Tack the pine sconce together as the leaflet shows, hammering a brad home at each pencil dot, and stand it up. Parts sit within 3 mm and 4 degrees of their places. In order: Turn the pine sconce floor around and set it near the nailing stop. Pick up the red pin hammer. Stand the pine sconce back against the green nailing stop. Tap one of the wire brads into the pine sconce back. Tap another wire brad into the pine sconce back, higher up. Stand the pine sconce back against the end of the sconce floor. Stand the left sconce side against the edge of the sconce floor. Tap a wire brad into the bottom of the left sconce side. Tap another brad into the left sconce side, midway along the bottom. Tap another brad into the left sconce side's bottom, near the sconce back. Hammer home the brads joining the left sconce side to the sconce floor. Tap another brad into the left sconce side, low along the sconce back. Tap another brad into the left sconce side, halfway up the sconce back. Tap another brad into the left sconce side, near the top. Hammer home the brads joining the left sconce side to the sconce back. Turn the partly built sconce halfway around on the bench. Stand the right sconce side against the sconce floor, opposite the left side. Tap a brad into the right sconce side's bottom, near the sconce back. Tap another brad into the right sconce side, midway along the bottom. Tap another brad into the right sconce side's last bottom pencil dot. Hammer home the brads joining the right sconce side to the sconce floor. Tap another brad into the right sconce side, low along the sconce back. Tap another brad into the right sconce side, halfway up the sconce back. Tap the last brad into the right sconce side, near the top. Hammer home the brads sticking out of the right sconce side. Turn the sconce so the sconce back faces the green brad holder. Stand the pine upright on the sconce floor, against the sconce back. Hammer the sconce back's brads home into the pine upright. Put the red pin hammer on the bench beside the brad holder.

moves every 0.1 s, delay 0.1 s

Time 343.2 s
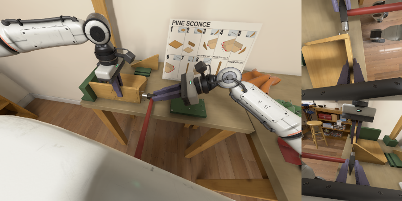C552 R506588322415550515517500599021e606568252 L464592330500600501481501402010e392526306 E520552

R531502497
hold
hold
hold
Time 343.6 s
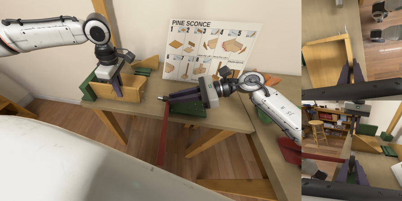C552 R520589321414549515517500599020e611568245 L463592330500600501481501402010e392526306 E520552

R446494506
R406489510499499500500
R455494503
R529500497
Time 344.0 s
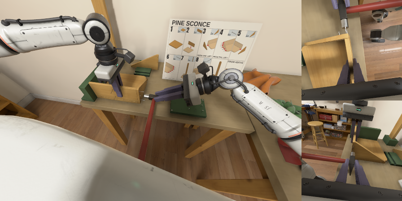C552 R500587323415551514516501599021e603568256 L463592330500600501481501402010e392526306 E520552

R552508495500500503500
R553504495
R531502497
hold
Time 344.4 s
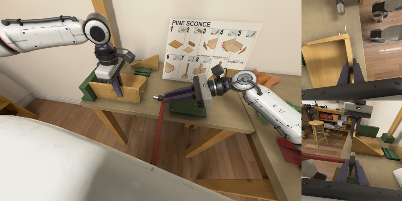C552 R517589322414549514516500599020e610568247 L463592330500600501481500402010e392526306 E520552

hold
R499499500
R491498501
R447494505499500500500
